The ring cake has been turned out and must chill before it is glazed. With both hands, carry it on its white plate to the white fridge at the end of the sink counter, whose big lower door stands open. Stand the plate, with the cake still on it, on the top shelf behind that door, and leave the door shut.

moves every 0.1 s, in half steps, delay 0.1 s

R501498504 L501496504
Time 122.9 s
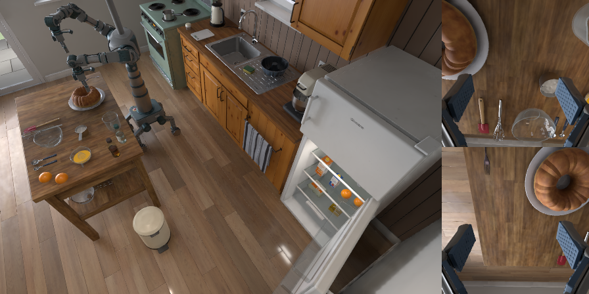C552 R190774710500600500558500418096e193734790 L248799626500600500558500418096e323752654

B498502500
B493509499
B485518497
B478527495
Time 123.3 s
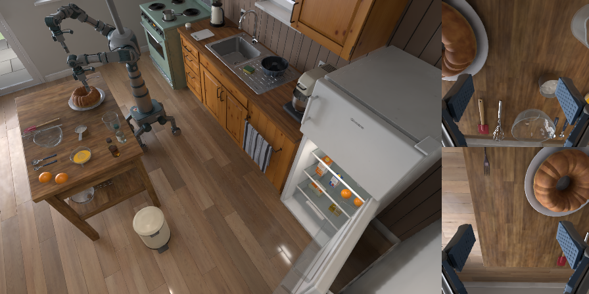C552 R192774710501600500557499418096e199734789 L250798626501600500557500418096e328752652

B472535494
B467542493
B463546493
B460549492
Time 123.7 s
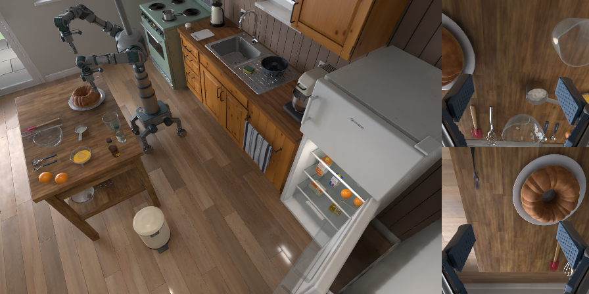C552 R214774705500600500556500417096e221734783 L270799620500600500556500417096e347752645

B459550491
B459550492
B460548492
B463545493
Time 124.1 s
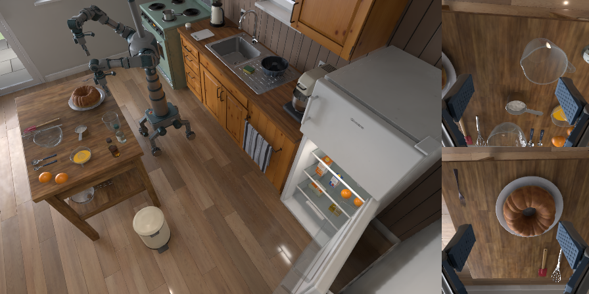C552 R240773699500600500554500416096e247734778 L294799612500600500554501416096e370752636

B467541494
B473534494
L495496507 B479526495
B485518497
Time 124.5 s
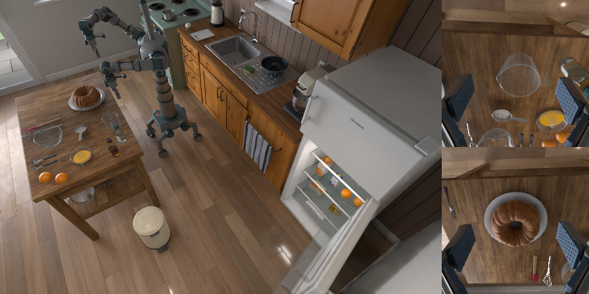C552 R258774693500600500552500415096e266734774 L310799606499600501552501415096e386751629

B492509499
hold
hold
hold
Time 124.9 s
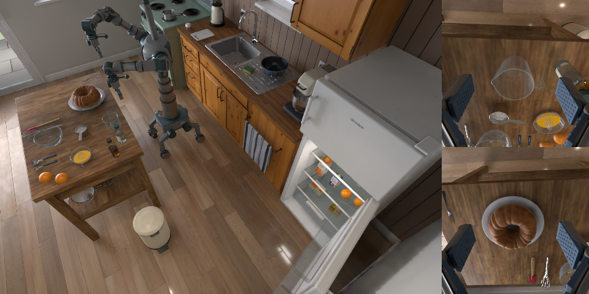C552 R259774694500600500552500415096e268734774 L312799606500600500552500415096e388751629

hold
hold
hold
hold
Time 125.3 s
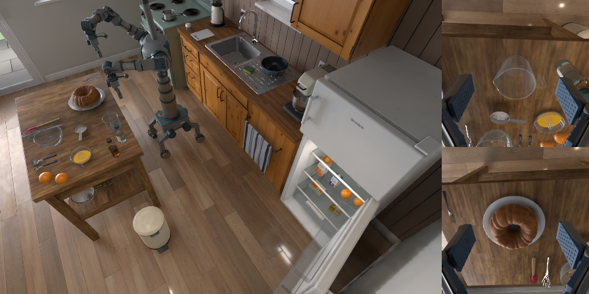C552 R260774694500600500552500415096e269734773 L312799606500600500552500415096e389752628

hold
hold
R499498506497504500488 L502498506500500500488
R494504502490522497500 L504506512501498504500
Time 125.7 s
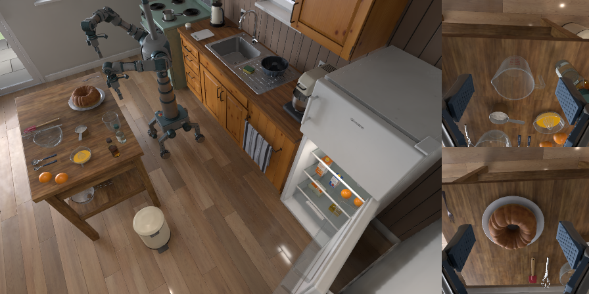C552 R260774693500600500551499414094e269734773 L312799606500600501552501415095e389752628

R489512499482546494478 L509518518500496510477
R482522494473572486500e481502541 L516532523501494517500
R477528490464594477484e481498556 L522542528502494522485
R474530490461602467500e480500562 L523546533503494523500
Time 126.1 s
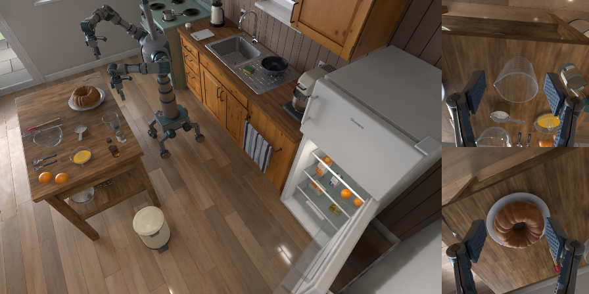C552 R256779691505598480502479402064e266733783 L315806610488599501555507417064e400759626

R474530490462602461483e482504561 L522546534503494523483
R473530488463598453500e482508555 L522548534505492522500
R473528488465594446484e471520551 L522548531505492522484
R473528488464592439500e467528549 L520546532505494522500
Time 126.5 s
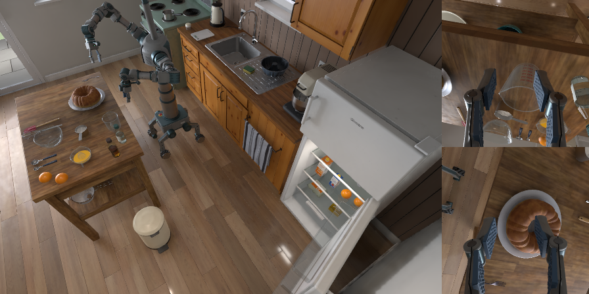C552 R250786688509585449428470437039e261735796 L320817616471596502557519420040e414779623

R473528488465586433484e474524541 L518544532505494522485
R471528490467580426500 L513542533505492522500
R471528490467576419500 L508540532503492520500
R471530490466570415500 L504536530505490519500
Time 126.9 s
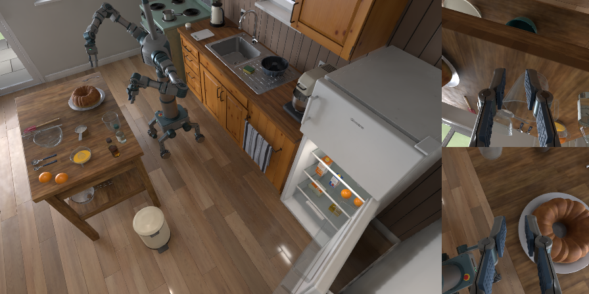C552 R244793685510563423401512497023e256741804 L323827623455589503557532424025e421810625

R470528491465564411500 L499532531506490518500
R468528492464558406500 L494528531506490518500
R471528492463550405500 L491526530506490518500
R472526494464540406500 L487522528506490518500
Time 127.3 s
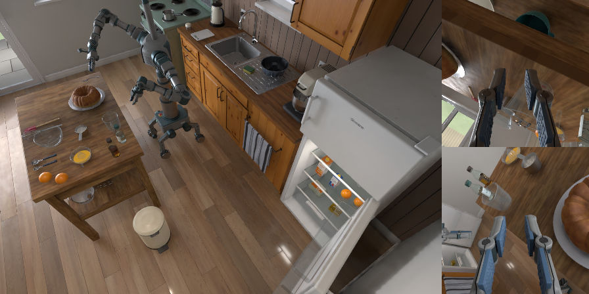C552 R237800682506534406437574523023e244760811 L322834629442582503558543431025e423829632

R472524494465532408500 L483520526508490517500
R473520496466524415500 L481516525508492514500
R475520497467518416500 L480514523508492514500
R476520499467514416500 L477510523508490514500
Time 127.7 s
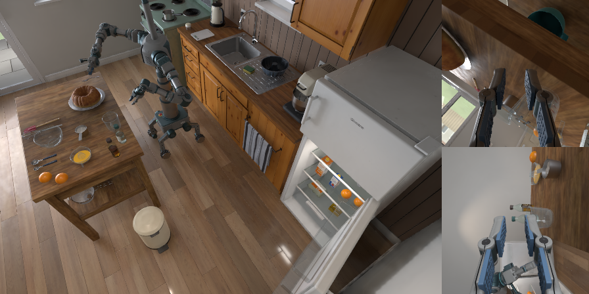C552 R232806680501508400501600508023e235794815 L317839634433574504557554438025e423838637

R474524503466512409500 L471510525508490514500
R472528507466510402500 L464508526510490515500
R474530513468506398500 L457506526512488516500
R479532519470504398500 L454504526512486516500
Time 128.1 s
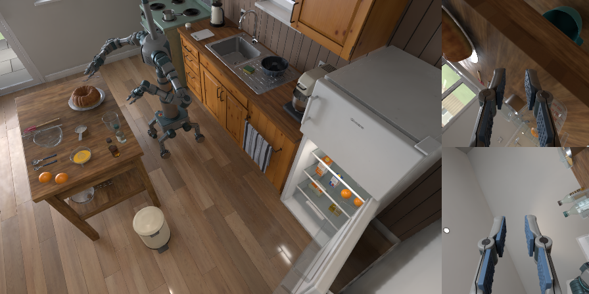C552 R227812681491488401566573485023e240828814 L309841639425567503555565447025e420843638

R483532526475502400500 L450500527512486516500
R486532531479500402500 L443498528514488514500
R490532536483500401500 L439496526516488513500
R491536540486502402500 L437494524516486513500
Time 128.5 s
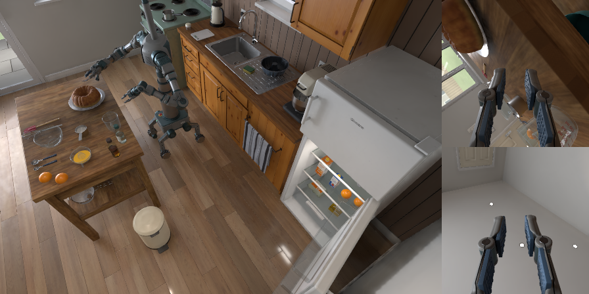C552 R224820687479484404597504478023e252848815 L297842644419558502553575460025e411849638

R496536547491504405500 L436492525516486513500
R501536553494508405500e551552516 L434492527516486513500
R503536559498512404500e556552512 L434492527516486513500
R504536563501518408500e557550504 L436492525514486514500
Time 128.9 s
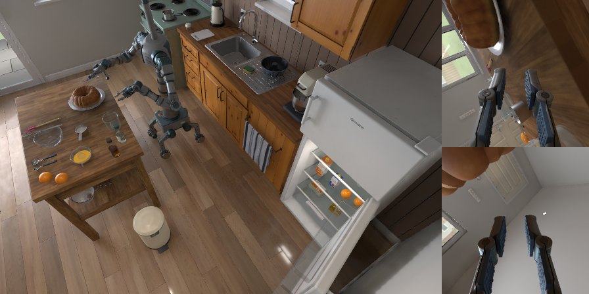C552 R224829698466501406573437473023e264861819 L283841649414550500549584476025e395859641

R508536568504526408500e555546495 L436492525514486514500
R509536569503530411500 L437494524516486513500
R507532561502532422500 L445494521513488510500
R506526549502530438500 L455494518512490508500
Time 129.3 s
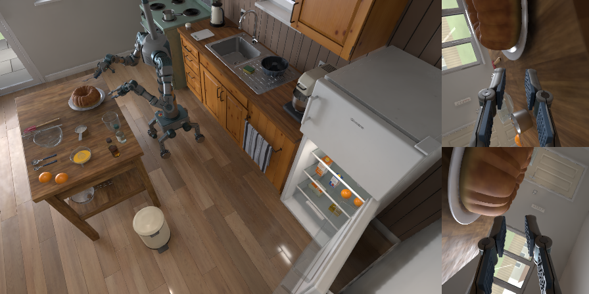C552 R225837712457528414514408464023e274869818 L269840654409542496542590489025e380867649

R506518536501526456500 L467496513508492507500
R504510525500518472500 L479496509504494505500
R502502512502510486500 L491496505502498503500
hold
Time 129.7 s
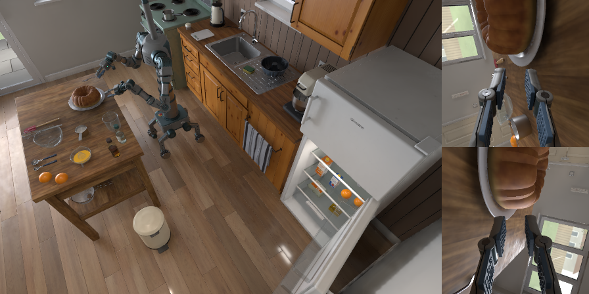C552 R226840718453539421486408463023e278872815 L264840656408539495540592495025e374870653

L503498500
hold
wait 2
R503496500 L503496500
R506494501 L504494499
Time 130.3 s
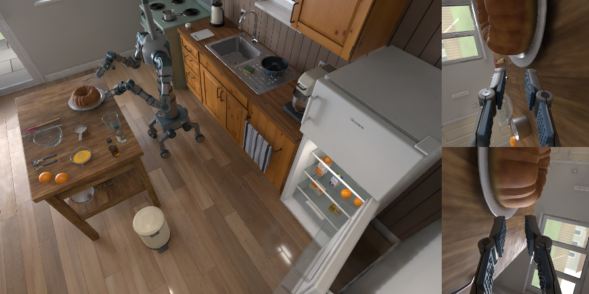C552 R226840718453539421486408463023e277872814 L264840656408539495539592495025e374870653

hold
hold
hold
R494506499500504503500 L496506501497496502500
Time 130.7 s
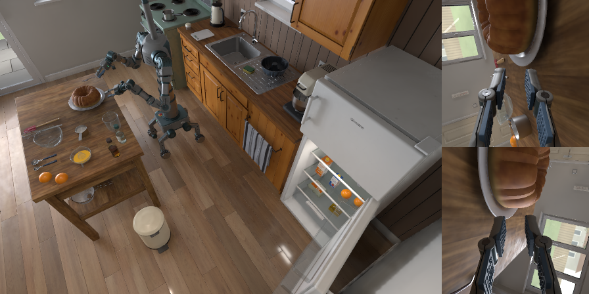C552 R226840718453539421486408463023e277872814 L264840656408539495539592495025e375870653

R488518494498510507500 L489516499494490505500
R480534491496516511500 L478532497491482507500
R473546488494522515500 L468544495489476512500
R469552486495526517500 L465546495487474513500e490534571
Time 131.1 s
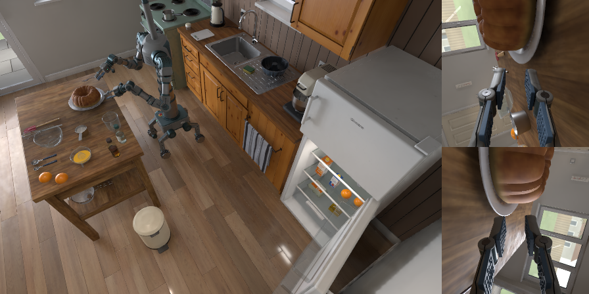C552 R222847715442533426489406467023e285876812 L259847654408533481535594494025e374875662

R470550488495526517500 L466546496487476513500
R480540491496520514500 L476536499489480509500
R488526494497514510500e535512480 L486522498492486506500
R496510498499508506500e514506489 L496508501
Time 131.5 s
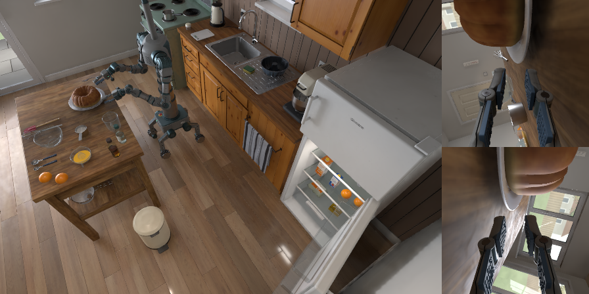C552 R217856713429525435494405470023e296881805 L253855653410525466530595491025e372880675

hold
L501498502
hold
R500498500 L500498500
R496500498 L496500498
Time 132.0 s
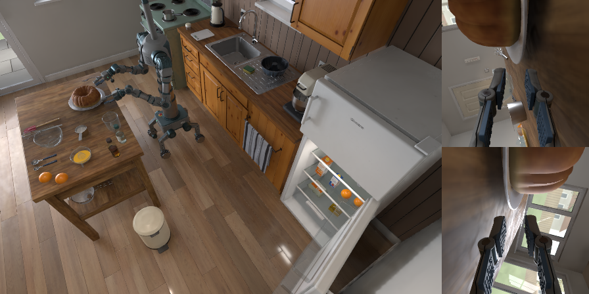C552 R217857713427525436494405470023e297881805 L253856654410525465529595491025e372881676

R492502493 L490502497
R486506486 L482506494
R481510482 L477508490
R479508481 L477508490
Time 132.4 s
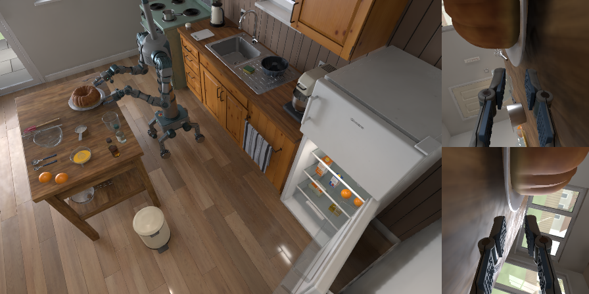C552 R214859711428525436494405470023e295881802 L250857652410525465529595491025e369880676

R482506481 L477506493
R488502482 L478502497
R491500482 L480500501
R492498481 L481498502
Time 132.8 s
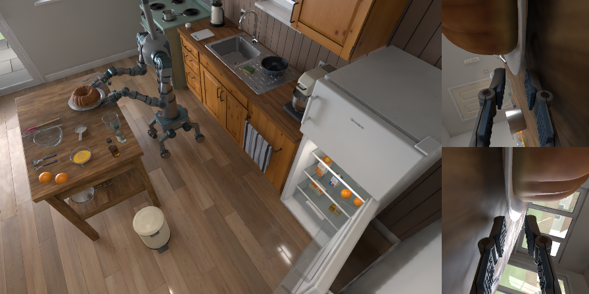C552 R210860706428525436494405470023e293880798 L244859651410525465529595491025e365880676

R492498481 L481496502
R493498485 L483498501
R497498490 L488498502e489496496
Le493496495
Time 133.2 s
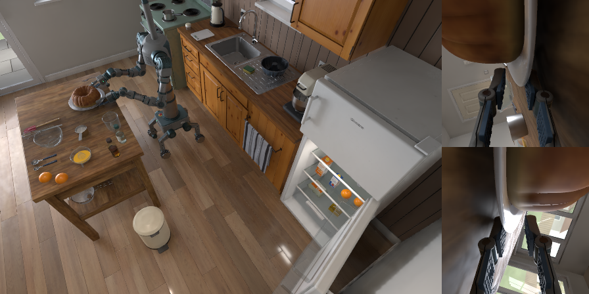C552 R208861702427525436494405470023e292880795 L240859651410525465529595491024e361879677

hold
hold
R500498500499500498476 L502498499500500500476
hold
hold
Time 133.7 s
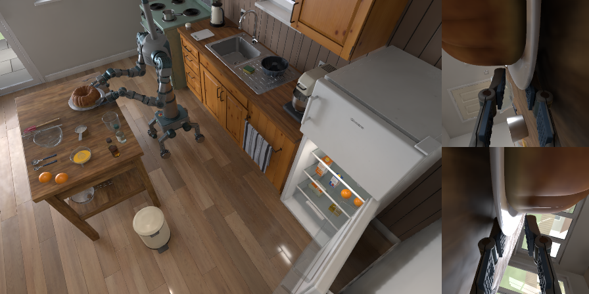C552 R208861702428525436493405470017e292880795 L240859651410525465530595492020e361879676

hold
L501494504
L501494504
hold
